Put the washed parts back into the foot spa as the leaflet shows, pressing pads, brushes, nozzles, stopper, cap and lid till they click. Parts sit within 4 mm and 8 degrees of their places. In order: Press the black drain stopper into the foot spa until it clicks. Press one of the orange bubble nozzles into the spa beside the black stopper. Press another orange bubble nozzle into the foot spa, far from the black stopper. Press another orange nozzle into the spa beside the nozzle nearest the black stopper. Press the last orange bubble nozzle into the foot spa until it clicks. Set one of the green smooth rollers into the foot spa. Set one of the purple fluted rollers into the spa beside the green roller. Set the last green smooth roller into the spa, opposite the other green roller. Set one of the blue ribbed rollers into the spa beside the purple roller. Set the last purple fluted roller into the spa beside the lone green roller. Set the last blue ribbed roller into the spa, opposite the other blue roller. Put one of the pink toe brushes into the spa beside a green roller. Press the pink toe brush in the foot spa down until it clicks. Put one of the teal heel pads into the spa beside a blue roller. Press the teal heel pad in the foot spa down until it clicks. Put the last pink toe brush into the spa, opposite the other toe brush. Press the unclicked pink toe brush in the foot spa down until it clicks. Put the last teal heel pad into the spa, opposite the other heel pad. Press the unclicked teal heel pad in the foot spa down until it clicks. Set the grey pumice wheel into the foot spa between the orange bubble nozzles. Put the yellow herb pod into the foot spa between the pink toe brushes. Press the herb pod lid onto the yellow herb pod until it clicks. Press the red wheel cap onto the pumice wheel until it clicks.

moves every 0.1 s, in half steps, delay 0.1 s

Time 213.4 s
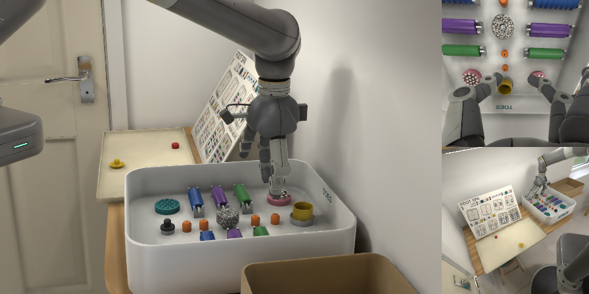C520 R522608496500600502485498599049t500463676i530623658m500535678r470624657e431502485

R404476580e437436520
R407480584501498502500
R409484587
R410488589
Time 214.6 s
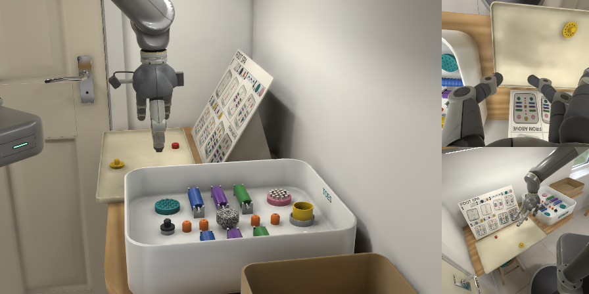C520 R459607555500600503482497598048t500463675i530625657m500535678r470624657e397473509

R416524590501498502500
R419522585501498502500
R427522578
R441522563503498501500
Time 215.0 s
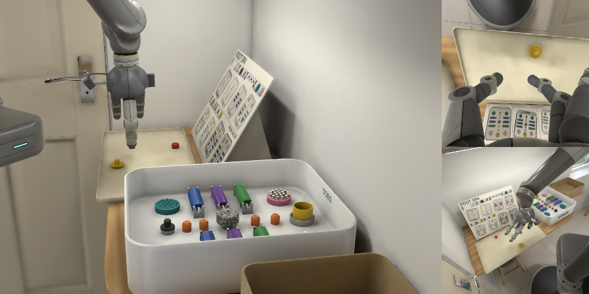C520 R442611572500600503481497598048t500463675i530625657m500535678r470624657e397473515

R458524545
R476518525
hold
R500500500
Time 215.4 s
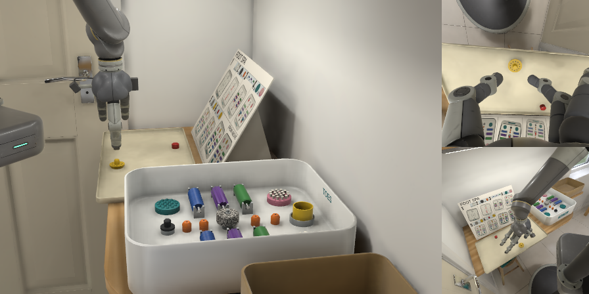C520 R432616583500600504480496598048t500463675i530625657m500535678r470624657e400475521

hold
hold
R500502500t500504500m500496500
R499506498
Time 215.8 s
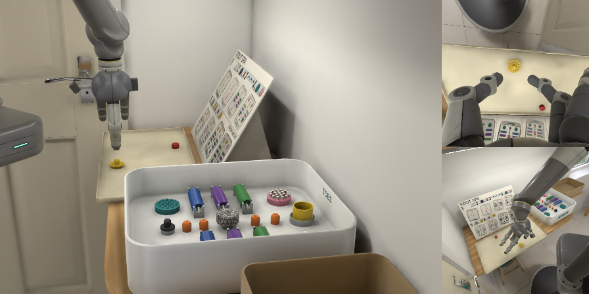C520 R432616583499600504480496598048t500463675i530625657m500535678r470624657e400475521

R499510498t500504500m500496500
R500510500t500504500m500496500
R500510500t500504500m500496500
R500510500t500504500m500496500
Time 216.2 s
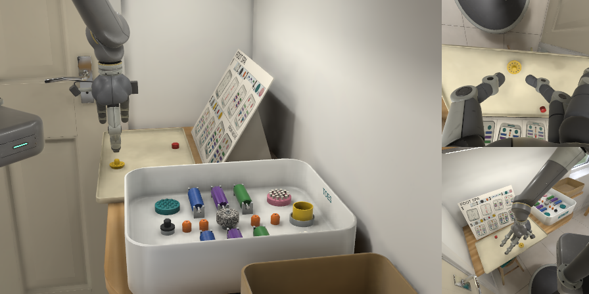C520 R432619583499600504480496598039t500468675i530625657m500530678r470624657e402475522

R500510500t500504500m500496500
R500508500t500504500m500496500
R499516498t500504500m500496500
R499528498t500504500m500496500
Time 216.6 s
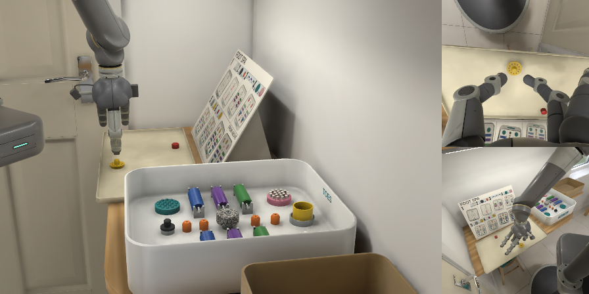C520 R432622582499600504480496598029t500473675i530625657m500525678r470624657e404477523

R500532500t500504500m500496500
R500530500t500504500m500496500
R500524500t500504500m500496500
R500518500t500504500m500496500
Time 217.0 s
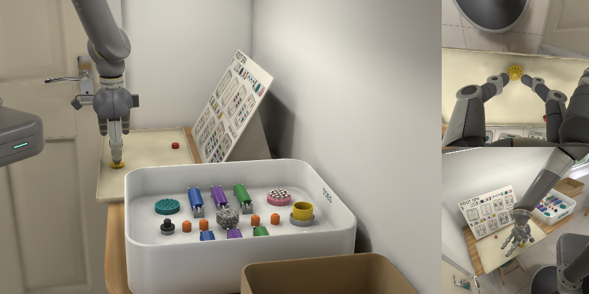C520 R432628583499600504480496598021t500476675i530625657m500521678r470624657e408479525

R500510500t500504500m500496500
Rt500504500m500496500
Rt500504500m500496500
Rt500504500m500496500
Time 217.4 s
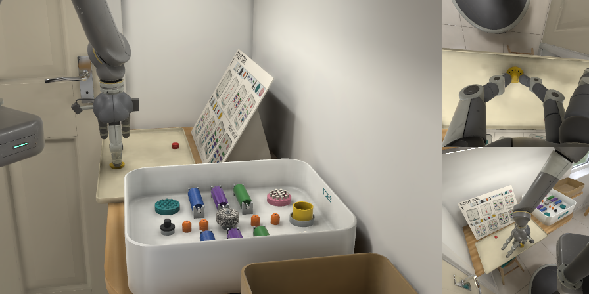C520 R432630583499600504480496598011t500481675i530625657m500516678r470624657e410480526

Rt500504500m500496500
Rt500501500m500496499
Rt500506497i500496503m500489495r500495505
R502488496498500501500t500511495i500492506m500482491r500493506
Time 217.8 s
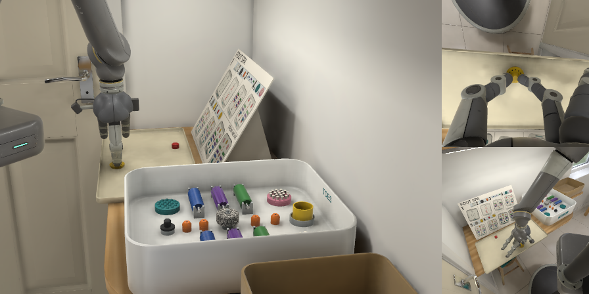C520 R432629583499600504480496598009t500482676i530625657m500515678r470624657e410480526

R504468492t500512494i500492507m500481491r500493506
R522452476t500509497i500492506m500486495r500492506
R546444450t500505499i500492506m500493498r500492506
R566446430t500503499i500495503m500495498
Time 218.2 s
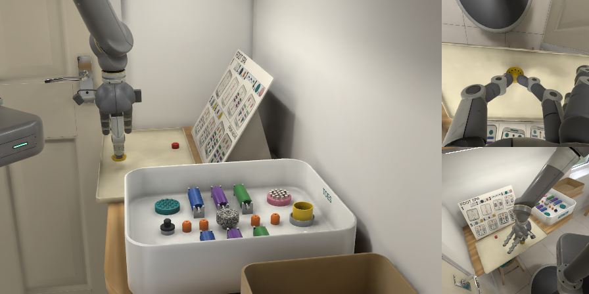C520 R436622579499600503480497598006t500483675i530615665m500513677r470616665e406478522

R574452420500502500500i500497502m500495498r500497502
R574456417
R573456415i500501500m500494498r500501499
R573458411498502501500
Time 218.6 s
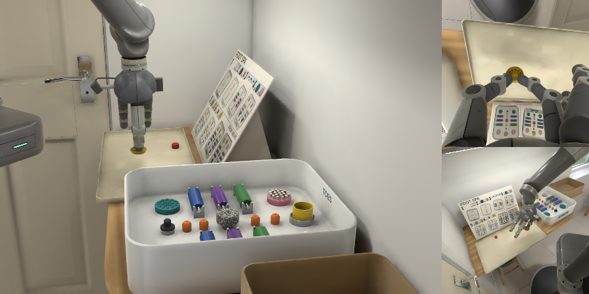C520 R452611561499600504480496598007t500483675i530611668m500514678r470611668e399474511

R573462411
R576468411499502498500t500504499i500503497r500501499
R577474410i500504496
R574480410498502501500i500503497
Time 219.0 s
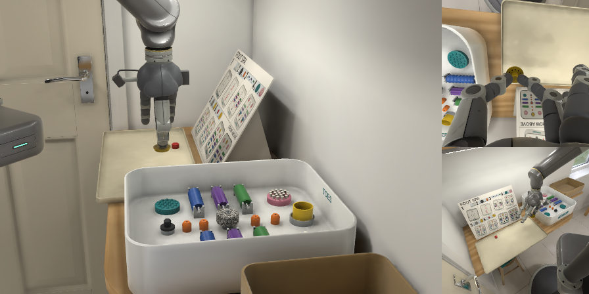C520 R469603541499600504482496598007t500483675i530613666m500514678r470612667e398474503

R576486409i500499500
R579494409499502498500
R581500408
R581508413499502498500
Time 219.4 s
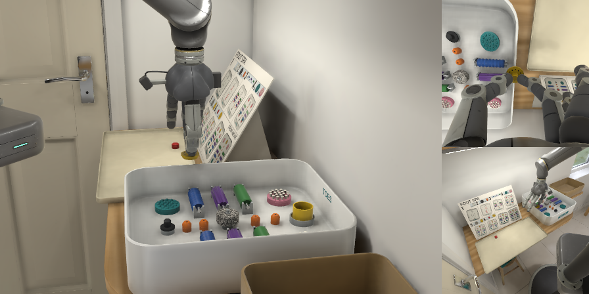C520 R489600518499600504483496598007t500483676i530613666m500514678r470613666e407481492

R586514416
R592520425
R596524434
R604522443
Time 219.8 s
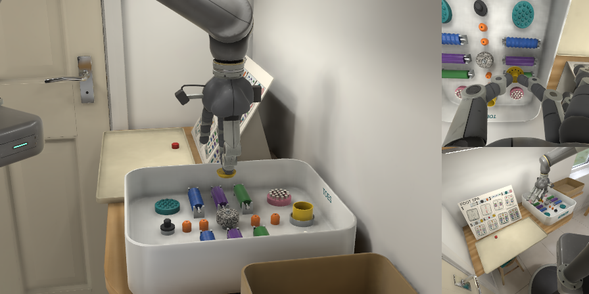C520 R509604501499600504483496599007t500483676i530613666m500514678r470613666e421493484

R609516454
R607508465
R596502475
R580502483
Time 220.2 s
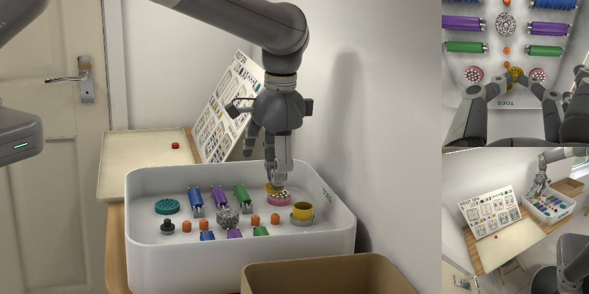C520 R529606492498600504484496599007t500483676i530613666m500514678r470613666e434507484

R558510490
R537514495
R516508499
hold
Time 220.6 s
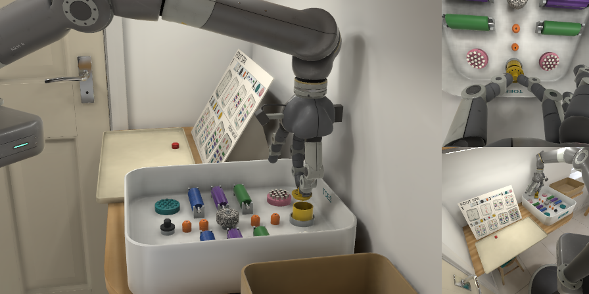C520 R541609490499600504484496599007t500483676i530613666m500514678r470613666e444521487

hold
hold
hold
R503510501
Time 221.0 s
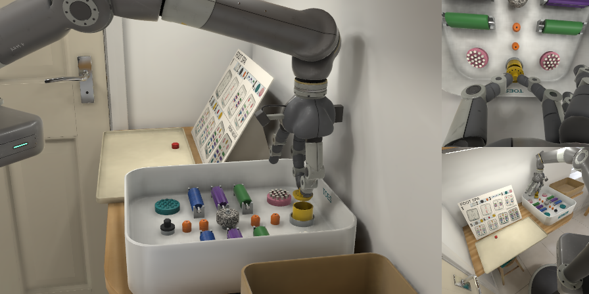C520 R541609490500600503483496599007t500483676i530613666m500514678r470613666e444521487

R503520501500502500500
R503522501
R501518502
R500514500
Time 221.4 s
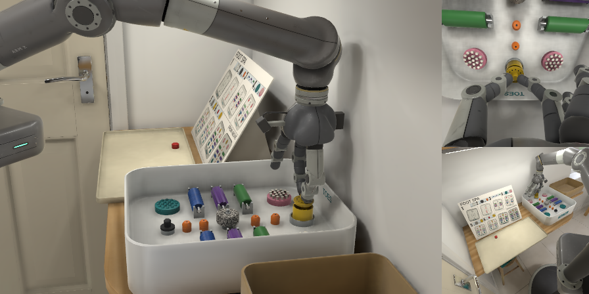C520 R541613490499600503484496599007t500483676i530613666m500514678r470613666e445523487

R500512500
R499512498
R497514499
R498518501
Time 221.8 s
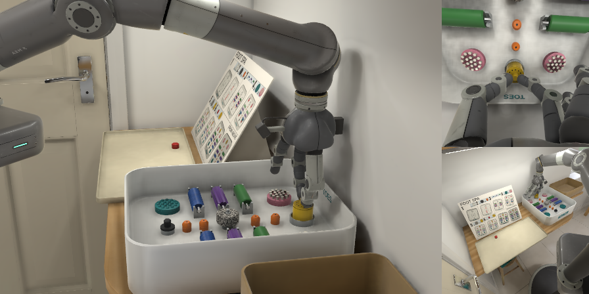C520 R541615490500600503484497599007t500483676i530613666m500514678r470613666e445524487

R498524501
R497530502
R497534502
R497534502
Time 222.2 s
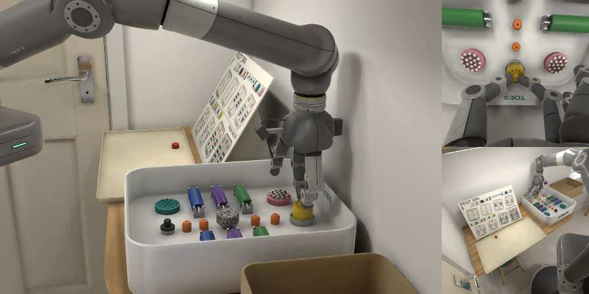C520 R541615490501600503485497599007t500484675i530613666m500515677r470613666e445524487

hold
Rt500504499i500499501m500490497r500499501
Rt500505499i500498502m500489497r500498502
R497532502t500504499m500491497
R497524502t500501500i500499500m500497500r500499500
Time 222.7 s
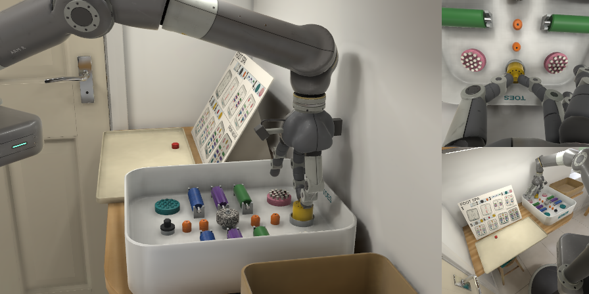C520 R541615490501600502484498599007t500484674i530612667m500515677r470612667e445524487

R497514502t500499500i500501499m500501500r500501499
R497504502t500498500m500503500
R498498501t500497500m500504500
R498494501t500495500m500504500
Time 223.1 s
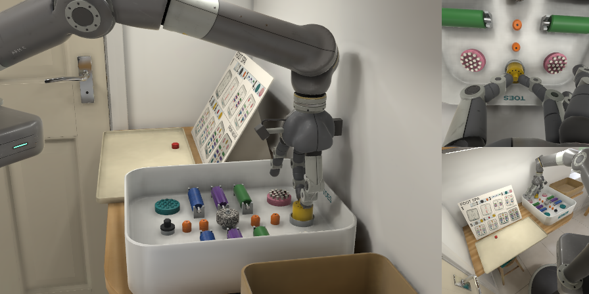C520 R541615490500600503484497599010t500483674i530612666m500516677r470612667e445523487

R495490503t500486501i500506496m500512501r500506495
R481476511i500509494r500509493
R462466518500498500500i500509493r500510493
R437470532500496500500i500506495m500504500r500507494
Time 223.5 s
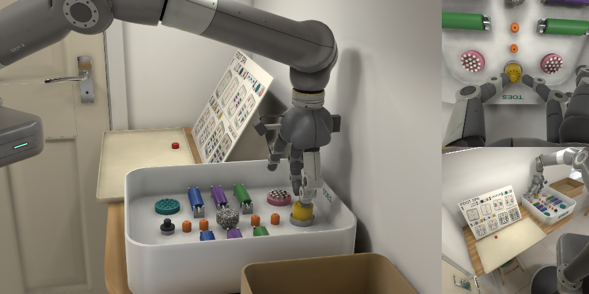C520 R539613491500600503484497599029t500473675i530618663m500526678r470617663e443520487

R422482545500494500500i500503497r500504497
R410486553501494502500i500503497r500502498e441424494
R402484562501494502500e438428500
R403482571e440430514
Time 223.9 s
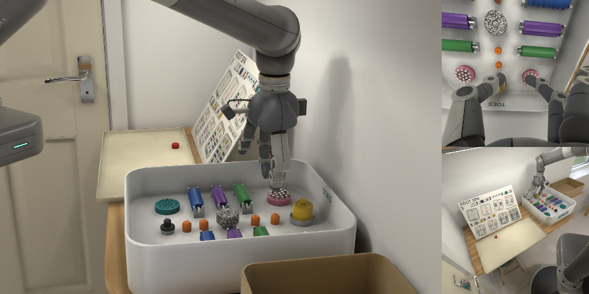C520 R523608501500600503480497598038t500468675i530620661m500529678r470625657e431503485

R409478580501496502500i500503497r500504496e444438525
R420478589499494503500i500503497r500505496e454450533
R431482599i500506494
R443490610501498502500
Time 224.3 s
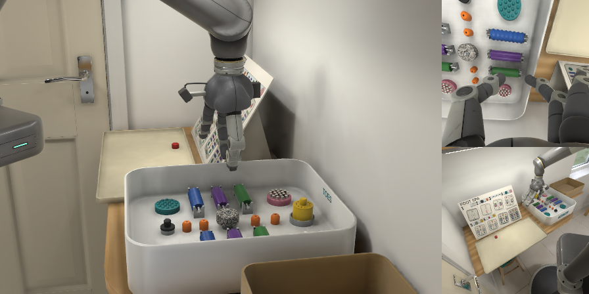C520 R502603518500600503477497597038t500468675i530618663m500530678r470622660e418489491

R454500615501498502500r500501499
R461508615
R462512616
R465514617500498500500
